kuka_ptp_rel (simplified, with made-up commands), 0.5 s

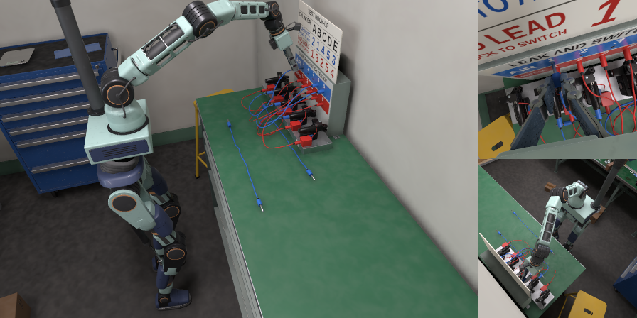R joints -4 57 37 56 -48 55 42, 758 221 1062, 42 0 -91, 0 -100 0, 14. Torso joints 428. Base. Camera 203 -1167 1772, 15 75 -64, 97 -24 -6

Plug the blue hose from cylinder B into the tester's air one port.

PTP_REL {A1 -2.14, A2 4.69, A3 0.12, A4 -10.09, A5 0.72, A6 3.68, A7 -4.58}
GRIP(0.4)
